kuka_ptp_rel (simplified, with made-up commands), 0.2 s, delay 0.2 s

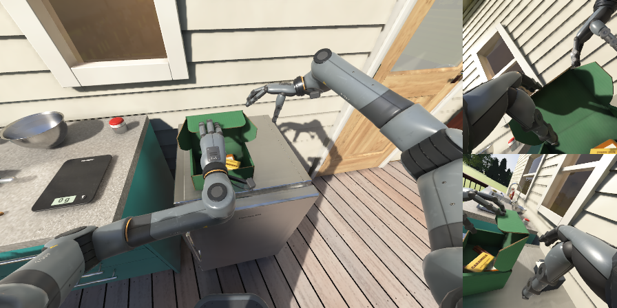R joints 71 55 -50 68 130 -63 -45, 686 -128 221, -2 44 -90, 39 83 40, 96, tips 16 -13 122, 29 105 124, 6 107 125, -18 107 121. L joints 33 34 -64 118 -51 -88 84, 547 44 189, 84 15 -52, -52 -9 -85, 96, tips 17 13 122, 28 -100 125, 6 -107 125, -18 -107 121. Torso joints 633. Base. Head -1 45. Camera 130 -2 541, 71 -1 -70, -2 -100 0

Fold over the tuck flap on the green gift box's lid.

R: PTP_REL {A1 0.03, A2 -0.11, A3 -0.01, A4 -0.18, A5 -0.02, A6 -0.06, A7 -0.06}
L: PTP_REL {A1 -0.46, A2 -0.08, A3 -0.35, A4 -1.93, A5 -0.68, A6 1.04, A7 1.77}
L: SET_index({index_x 0.3, index_y -3.8, index_z -1.1})
